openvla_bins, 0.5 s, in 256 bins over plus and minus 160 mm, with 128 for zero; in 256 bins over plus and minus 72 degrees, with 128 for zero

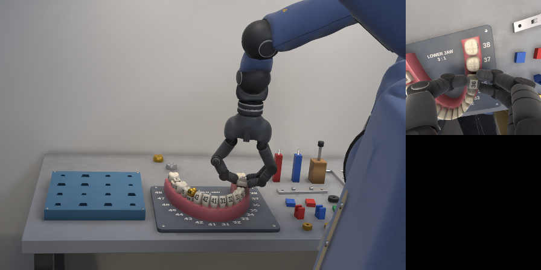R 96 117 1531, -8 95 31, 99 11 -10, 18, tips 0 -23 159, 15 15 159, -15 21 160. Base. Camera 1420, 7 -95 -30

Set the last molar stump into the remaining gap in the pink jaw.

128 128 128 128 128 128 29 128 127 129 128 130 127 128 129 129 128 128 128
